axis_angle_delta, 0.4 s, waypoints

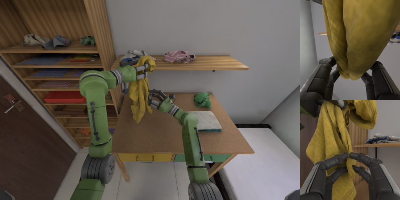R 623 3 1165, 56 79 25, 81 -58 0, 1, tips 18 -11 142, 18 6 141, -18 8 142, -18 -8 142. L 620 33 1330, 80 -59 -10, 59 80 0, 2, tips 19 9 145, 18 -8 145, -18 -9 146, -18 9 147. Base. Head 0 40. Camera 119 0 1548, 76 0 -65, 0 -100 0

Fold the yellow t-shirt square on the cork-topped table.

right position: 0.0 0.0 0.0; gripper: 0.0; thumb: 0.0 1.9 -0.8; index: 0.0 -2.4 -1.3; middle: 0.0 -2.7 -1.4; ring: 0.0 2.6 -1.4
left position: 0.0 0.0 0.0; gripper: 0.0; thumb: 0.0 -2.4 -1.3; index: 0.0 3.4 -2.1; middle: 0.0 3.5 -2.3; ring: 0.0 -3.5 -2.4
base: 0.0 0.0 0.0
head: 0.0 0.1
